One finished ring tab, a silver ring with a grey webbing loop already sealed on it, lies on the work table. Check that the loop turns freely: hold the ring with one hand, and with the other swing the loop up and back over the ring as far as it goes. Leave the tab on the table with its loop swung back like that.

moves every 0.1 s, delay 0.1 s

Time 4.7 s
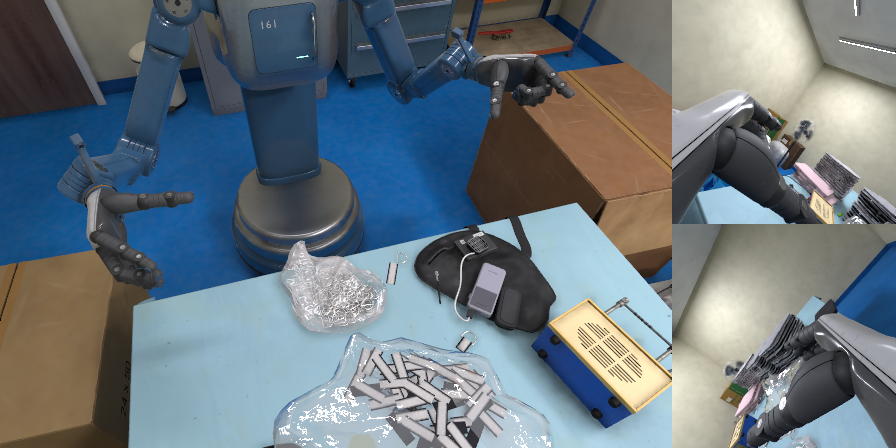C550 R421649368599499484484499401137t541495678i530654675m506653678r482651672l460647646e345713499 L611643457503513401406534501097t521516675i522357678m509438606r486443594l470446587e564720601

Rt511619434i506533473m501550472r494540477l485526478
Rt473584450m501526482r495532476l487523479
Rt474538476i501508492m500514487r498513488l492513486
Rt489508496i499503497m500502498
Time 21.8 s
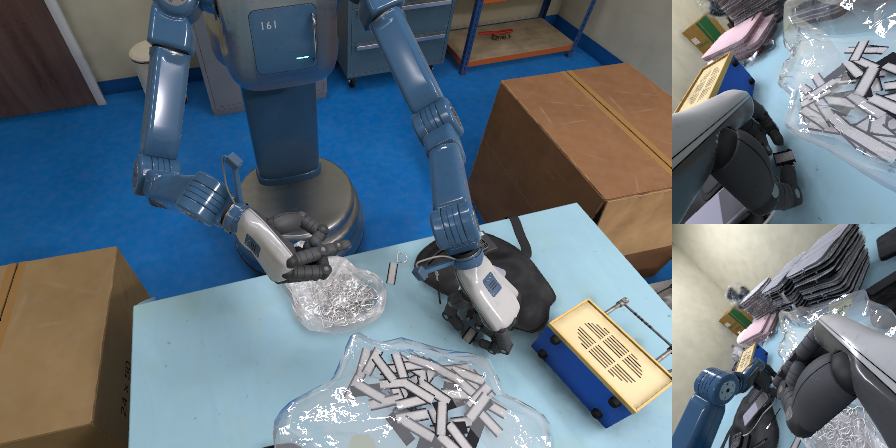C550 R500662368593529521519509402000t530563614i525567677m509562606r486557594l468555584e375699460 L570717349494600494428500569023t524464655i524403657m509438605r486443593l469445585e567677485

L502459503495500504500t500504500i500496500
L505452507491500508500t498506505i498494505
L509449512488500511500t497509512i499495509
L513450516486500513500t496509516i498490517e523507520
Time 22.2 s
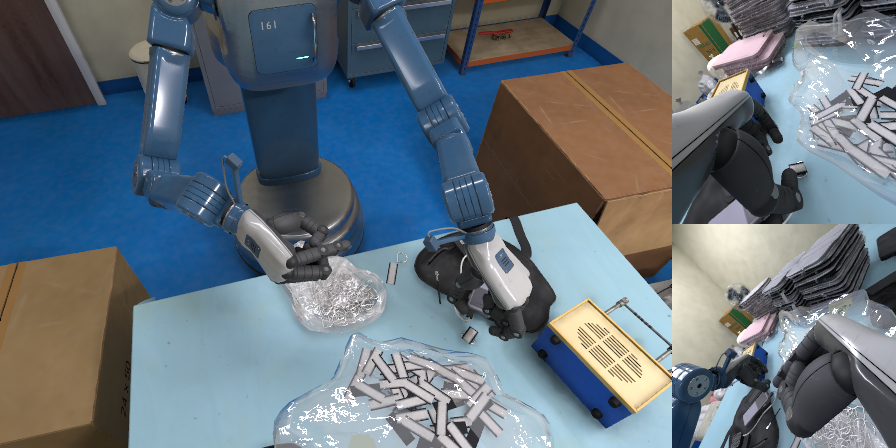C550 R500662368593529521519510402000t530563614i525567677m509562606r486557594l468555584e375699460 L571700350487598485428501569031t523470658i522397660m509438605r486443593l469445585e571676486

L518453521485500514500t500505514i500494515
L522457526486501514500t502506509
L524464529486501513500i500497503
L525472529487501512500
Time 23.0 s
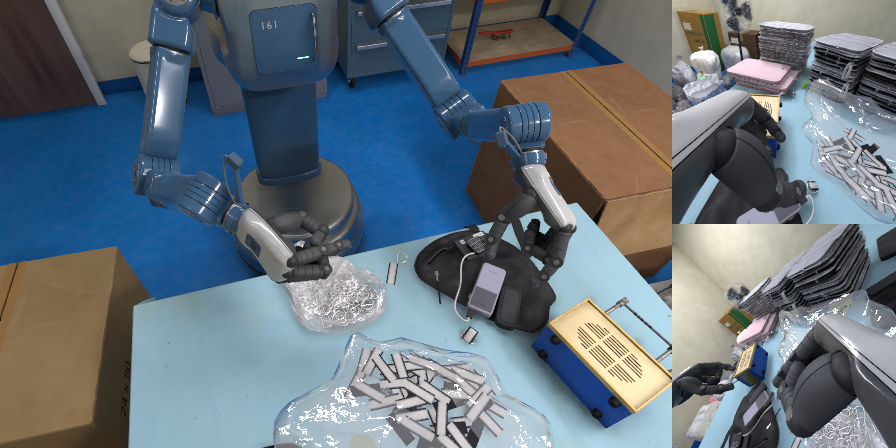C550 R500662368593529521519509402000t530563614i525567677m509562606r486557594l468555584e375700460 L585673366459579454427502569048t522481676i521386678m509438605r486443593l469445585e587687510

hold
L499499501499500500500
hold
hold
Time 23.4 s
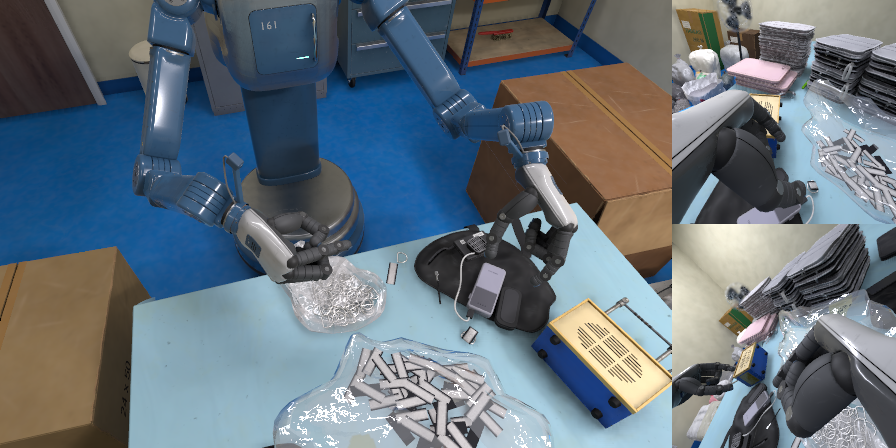C550 R500662368593529521519509402000t530563614i525567677m509562606r486557594l468555584e375700460 L585674366459579454427502569048t522481676i521385678m509438605r486443593l469445585e587688510

hold
L499498501
hold
hold
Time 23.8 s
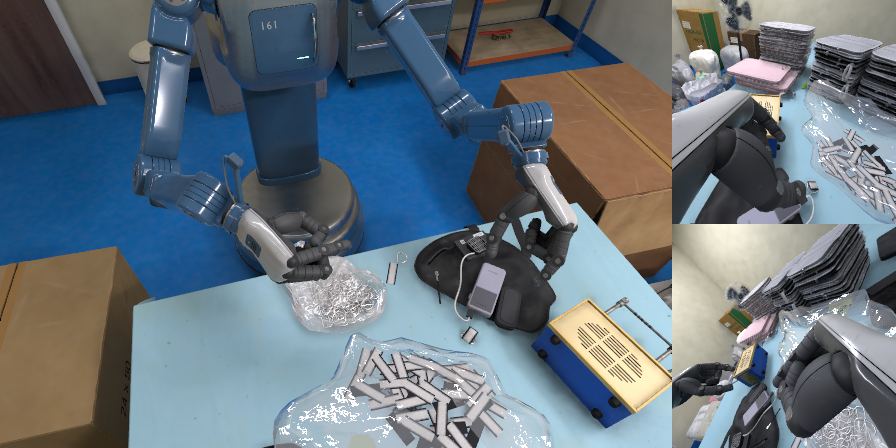C550 R500662368593529521519509402000t530563614i525567677m509562606r486557594l468555584e375700460 L585674366459579454427502569048t522481676i521385678m509438605r486443593l469445585e587688510

hold
hold
hold
hold
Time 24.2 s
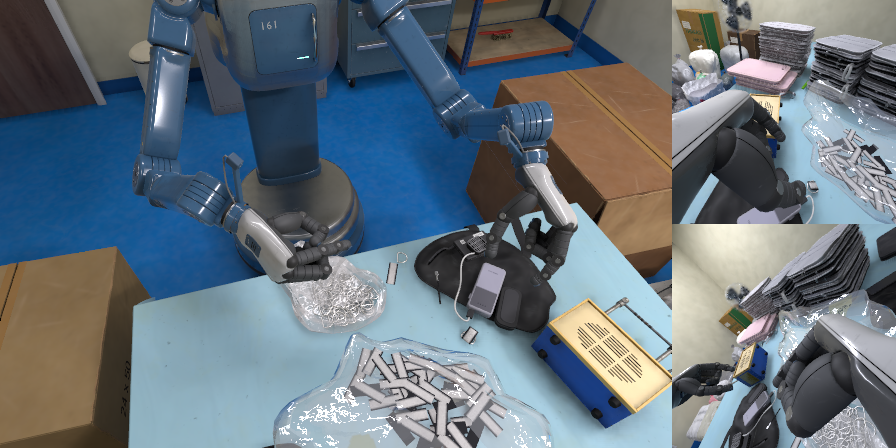C550 R500662368593529521519509402000t530563614i525567677m509562606r486557594l468555584e375700460 L585673366459579454427502569048t522481676i521385678m509438605r486443593l469445585e587688510

done
